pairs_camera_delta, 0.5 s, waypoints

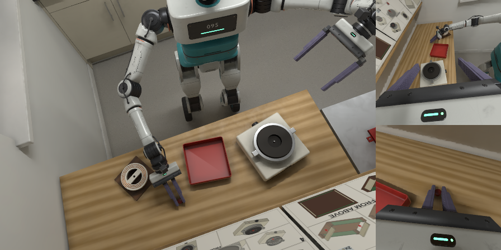R -36 334 1127, 43 87 23, -89 46 -8, 21. L 411 -176 857, -62 61 49, -47 -79 38, 128. Base. Camera 1181, -10 -36 -93

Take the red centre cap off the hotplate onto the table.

R: position x=+0 y=+1 z=+2 rotation rx=+0.0 ry=+0.0 rz=+0.0 grip=+15 | L: position x=+0 y=+0 z=+0 | base forward=+0 left=+0 turn_left=+0.0
